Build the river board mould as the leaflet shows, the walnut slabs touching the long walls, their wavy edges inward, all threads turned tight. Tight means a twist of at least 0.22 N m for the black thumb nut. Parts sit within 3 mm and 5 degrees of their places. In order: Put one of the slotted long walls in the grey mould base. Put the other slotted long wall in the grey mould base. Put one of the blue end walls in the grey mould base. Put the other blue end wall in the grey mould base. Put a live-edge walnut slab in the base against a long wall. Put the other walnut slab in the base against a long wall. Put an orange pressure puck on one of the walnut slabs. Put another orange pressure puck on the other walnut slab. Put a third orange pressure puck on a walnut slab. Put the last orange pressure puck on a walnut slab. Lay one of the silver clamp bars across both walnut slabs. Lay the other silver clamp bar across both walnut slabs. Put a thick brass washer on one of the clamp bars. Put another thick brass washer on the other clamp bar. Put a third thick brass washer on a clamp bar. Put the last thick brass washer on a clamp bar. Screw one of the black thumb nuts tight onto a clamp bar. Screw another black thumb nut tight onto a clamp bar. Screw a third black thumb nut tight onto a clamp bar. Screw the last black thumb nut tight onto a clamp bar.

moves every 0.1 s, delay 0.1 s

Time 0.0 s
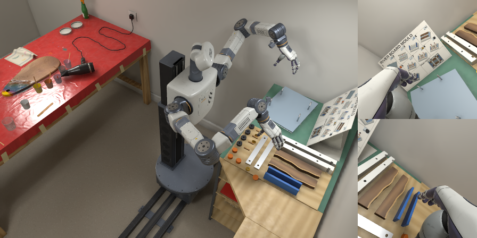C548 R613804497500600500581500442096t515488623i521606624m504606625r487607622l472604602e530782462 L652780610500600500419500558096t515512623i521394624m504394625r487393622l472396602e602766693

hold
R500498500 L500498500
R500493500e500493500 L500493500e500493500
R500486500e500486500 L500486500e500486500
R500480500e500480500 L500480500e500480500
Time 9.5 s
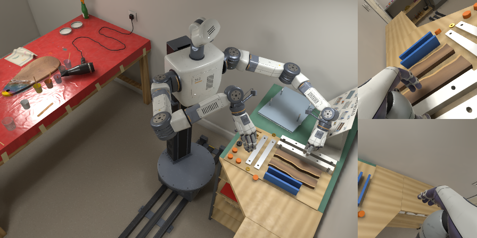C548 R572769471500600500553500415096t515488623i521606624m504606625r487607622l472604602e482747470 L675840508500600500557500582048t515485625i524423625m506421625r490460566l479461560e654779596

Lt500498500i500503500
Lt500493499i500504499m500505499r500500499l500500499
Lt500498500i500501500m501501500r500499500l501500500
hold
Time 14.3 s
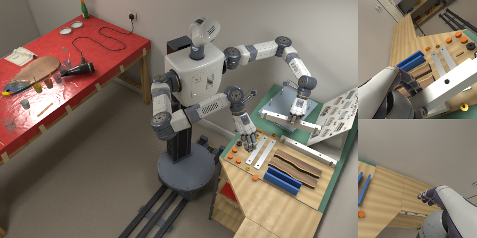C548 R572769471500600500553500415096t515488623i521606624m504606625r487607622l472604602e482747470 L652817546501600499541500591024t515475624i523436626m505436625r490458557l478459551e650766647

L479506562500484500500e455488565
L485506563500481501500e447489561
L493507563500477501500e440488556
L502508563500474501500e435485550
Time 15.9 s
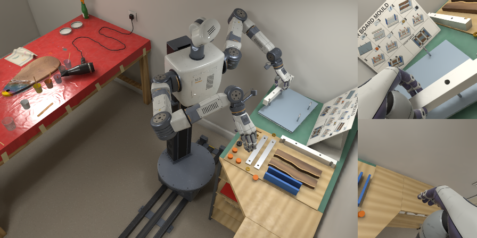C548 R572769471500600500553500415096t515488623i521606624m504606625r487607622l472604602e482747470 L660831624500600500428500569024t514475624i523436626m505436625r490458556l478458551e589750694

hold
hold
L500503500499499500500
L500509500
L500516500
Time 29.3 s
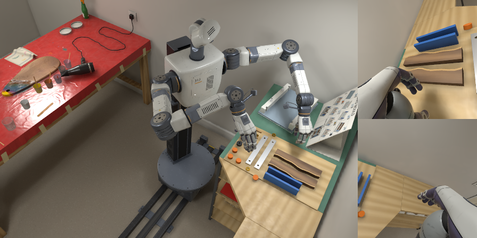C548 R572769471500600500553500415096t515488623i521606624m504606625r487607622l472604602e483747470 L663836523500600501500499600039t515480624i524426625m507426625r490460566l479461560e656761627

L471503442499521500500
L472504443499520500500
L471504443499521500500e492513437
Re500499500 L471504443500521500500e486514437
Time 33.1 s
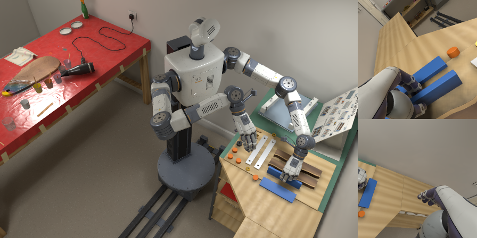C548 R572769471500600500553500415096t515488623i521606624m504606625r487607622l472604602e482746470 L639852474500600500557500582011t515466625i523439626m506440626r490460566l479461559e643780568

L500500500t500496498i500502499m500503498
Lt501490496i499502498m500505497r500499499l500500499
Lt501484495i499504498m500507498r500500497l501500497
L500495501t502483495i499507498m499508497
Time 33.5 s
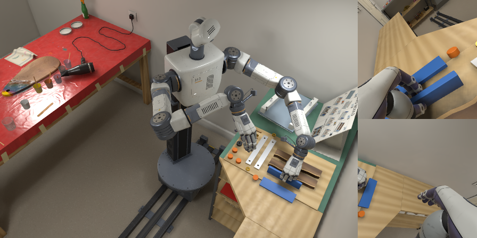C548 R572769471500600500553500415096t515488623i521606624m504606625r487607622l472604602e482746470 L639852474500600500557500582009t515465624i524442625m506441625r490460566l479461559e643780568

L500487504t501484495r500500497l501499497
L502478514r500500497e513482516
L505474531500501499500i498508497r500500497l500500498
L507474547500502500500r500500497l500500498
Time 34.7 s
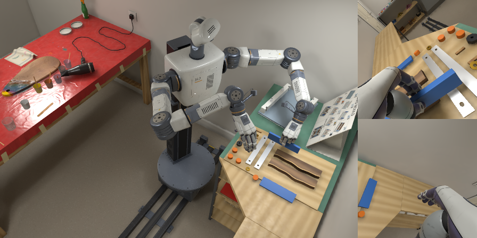C548 R572769471500600500553500415096t515488623i521606624m504606625r487607622l472604602e482746470 L646838525501600500563500578007t515463624i523441625m506442626r490459557l478459552e657767620

L509495565501503501500
L509496565
L509496564501502500500
L510497564500503500500
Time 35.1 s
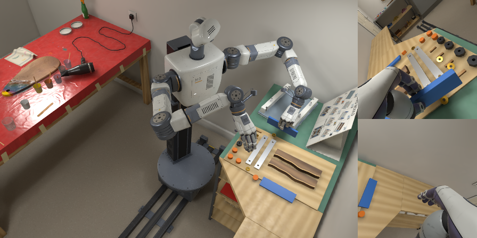C548 R572769471500600500553500415096t515488623i521606624m504606625r487607622l472604602e482746470 L650836552501600500565500576007t515463624i523441625m506442626r490458556l478459551e651766645

L509499561500503500500
L508501552
L505504537501502501500
L503505521
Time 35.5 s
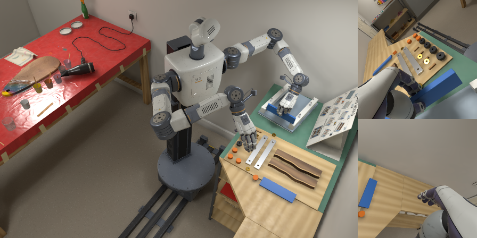C548 R572769471500600500553500415096t515488623i521606624m504606625r487607622l472604602e482746470 L653835577501600499568500574007t515463624i523441625m506442626r490458556l478459551e640764664

L502504508
hold
hold
L500499500
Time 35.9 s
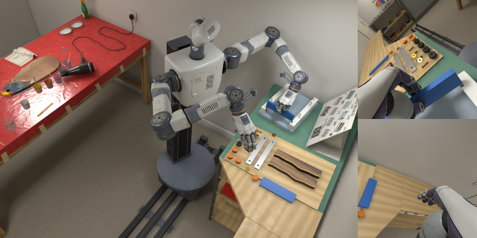C548 R572769471500600500553500415096t515488623i521606624m504606625r487607622l472604602e482746470 L654837582500600500569500573007t515463624i523441625m506442626r490458556l478459551e638764666

hold
hold
L501500500498501501500
L502500501496502503500
L502500501496501502500
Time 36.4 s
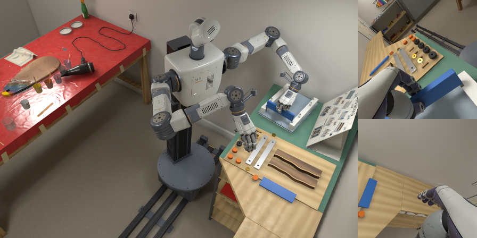C548 R572769471500600500553500415096t515488623i521606624m504606625r487607622l472604602e482746470 L654837582499600498569502572007t515463624i523441625m506442626r490458556l478459551e638764666

hold
L500500500
hold
hold
L500504500500501501500
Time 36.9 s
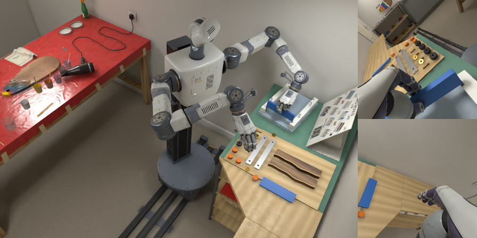C548 R572769471500600500553500415096t515488623i521606624m504606625r487607622l472604602e482746470 L654837582498600495570505572007t515463624i523441625m506442626r490458556l478459551e638764666

L500508500
L500509499t500486495r500499499
L500508499
hold
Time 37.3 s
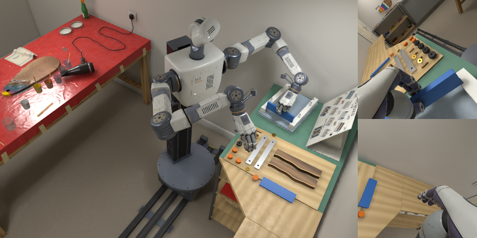C548 R572769471500600500553500415096t515488623i521606624m504606625r487607622l472604602e482746470 L654840582497600495570505571007t515464624i523441625m506442626r490457556l478459551e639764665

L500502501
hold
hold
L500509500
L500518500
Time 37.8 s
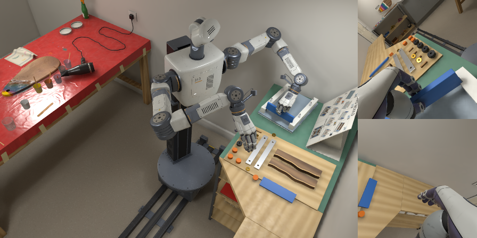C548 R572769471500600500553500415096t515488623i521606624m504606625r487607622l472604602e482746470 L654841582497600495570505571007t515464624i523442625m506442626r490457556l478459551e639764665

L500521500
L500517500
L500509500
hold
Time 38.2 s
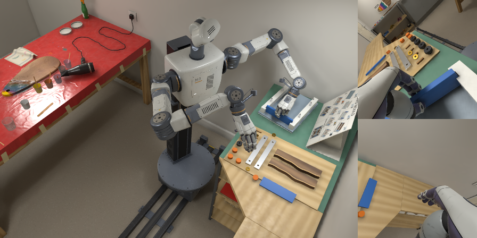C548 R572769471500600500553500415096t515488623i521606624m504606625r487607622l472604602e482746470 L654848582497600496570505571007t515464624i523442625m506442626r490457556l478459551e641765662

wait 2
Lt501489497i499506498m500506497
Lt500496499i500502499m500502499
Lt500501500i500499500m500499500
L500499500t500503500i500497500m500497500
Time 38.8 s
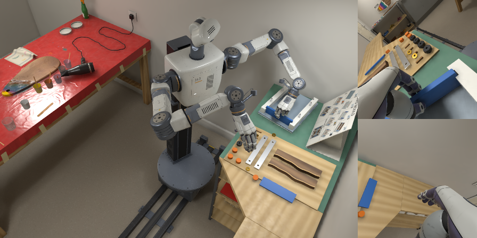C548 R572769471500600500553500415096t515488623i521606624m504606625r487607622l472604602e482746470 L654849582497600495570505571008t515465625i523441625m506441626r490457556l478459551e641765662

L500498500t500505500i500495500m500495500
L500496500t500507500i500494500m500494500r500502504l500501502
L500489500t500504500i500497500m500496500r500501504l500502505
L500479500r500502507l500501504e494501508
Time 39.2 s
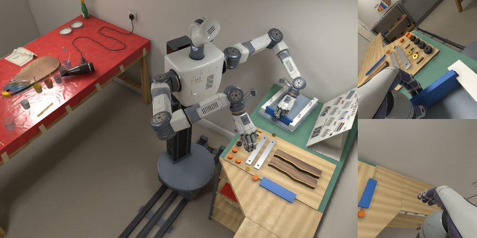C548 R572769471500600500553500415096t515488623i521606624m504606625r487607622l472604602e482746470 L654848582497600495570505571020t515471625i523435625m506435626r490458558l478459553e641765662

L500464499e491501511
L498454495r500500503l501500502e492501509
L495458476500499500500r500500502e502501494
L492472456501498500500r500500502l500500502
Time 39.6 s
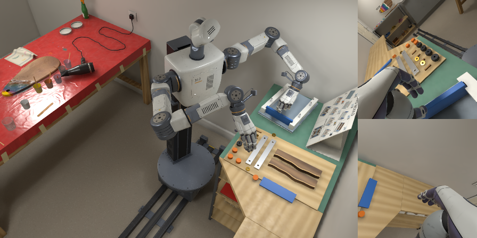C548 R572769471500600500553500415096t515488623i521606624m504606625r487607622l472604602e482747470 L654832581498600495570505571022t515471625i523435625m506435626r490459563l479460557e638765666

L490488441501498500500r500500502l500500502
L488501437501498500500
L487507436501497500500r500500501
L487508437500497500500l500501501
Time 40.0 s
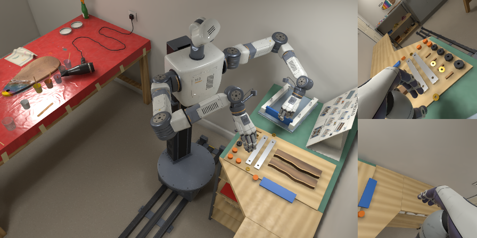C548 R572769470500600500553500415096t515488623i521606624m504606625r487607622l472604602e482746470 L650828557498600497568504573021t515471625i523435625m506435626r490459566l478460559e647765653

L488508438500497500500
L488508438500498499500e516500443
L488508436500498499500
L488507435500497499500l501500500
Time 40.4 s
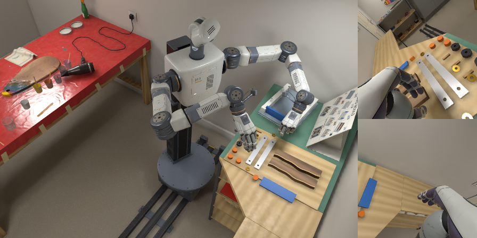C548 R572769471500600500553500415096t515488623i521606624m504606625r487607622l472604602e482746470 L645832531498600498565503576021t515471625i523435625m506435626r490460566l478461560e655766630

L487508436500497499500
L488508437500497499500e498502439
L488507437500497499500
L488507437500497499500
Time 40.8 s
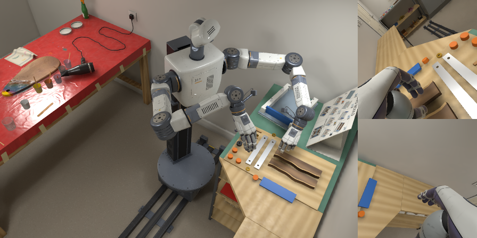C548 R572769471500600500553500415096t515488623i521606624m504606625r487607622l472604602e482747470 L640835505499600499562502578021t515471625i523435625m506435626r490460566l479461560e657767604

L487507436
L488508437500498499500e476508438
L489508440500497499500e472507440
L490509447500497499500
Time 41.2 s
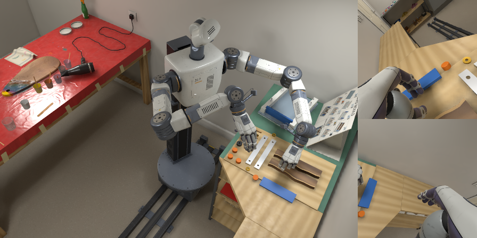C548 R572768471500600500553500415096t515488623i521606624m504606625r487607622l472604602e482747470 L635837478499600500560501580021t515471625i523435625m506435626r490460566l479461560e650770578

L493513463
L497513478
L500509492
hold
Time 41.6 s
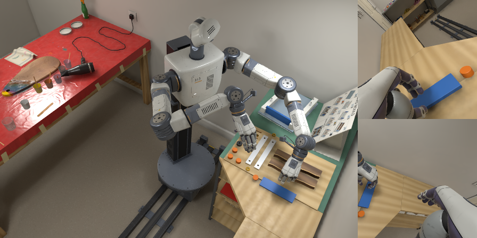C548 R572769470500600500553500415096t515488623i521606624m504606625r487607622l472604602e482746470 L632842464499600500558500581021t515471625i523435625m506435626r490459566l479461560e639774561

hold
hold
B501499501
B504492503
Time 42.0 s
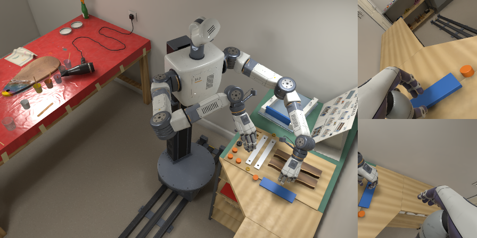C548 R572769471500600500553500415096t515488623i521606624m504606625r487607622l472604602e482746470 L632842465500600500558500581021t515471625i523435625m506435626r490459566l479461560e639775561

B509479508
B515464514
L497501496 B519453519
B521448520
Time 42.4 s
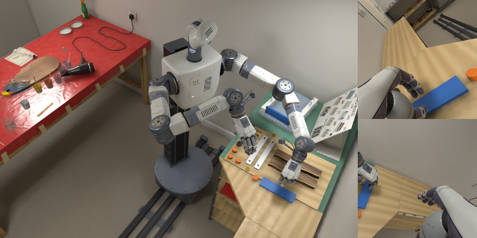C548 R570768464500600500555500417096t515488623i521606624m504606625r487607622l472604602e480746462 L630842460500600499556501583021t515471625i523435625m506435626r490459566l479461560e635775557

B521447520
B518451519
B513461516
B508476510
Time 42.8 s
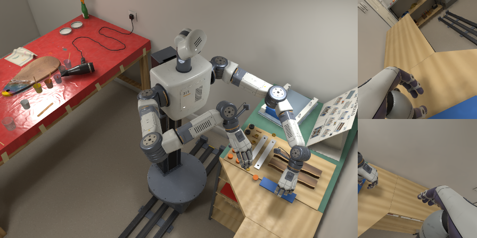C548 R563769448500600500560500420096t515488623i521606624m504606625r487607622l472604602e474746442 L623842447500600500551500586021t515471625i523435625m506435626r490459566l479461560e623775545

hold
hold
hold
hold
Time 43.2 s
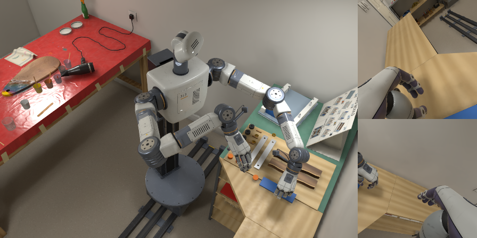C548 R562769446500600500561500420096t515488623i521606624m504606625r487607622l472604602e473746436 L623842446500600500550500586021t515471625i523435625m506435626r490459566l479461560e620775542

hold
hold
hold
hold
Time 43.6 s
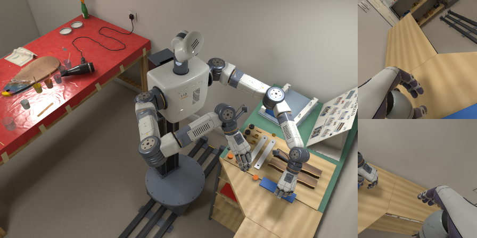C548 R562769446500600500561500420096t515488623i521606624m504606625r487607622l472604602e473746437 L622842445500600500550500586021t515471625i523435625m506435626r490460566l479461560e620775542

hold
hold
hold
R499502499
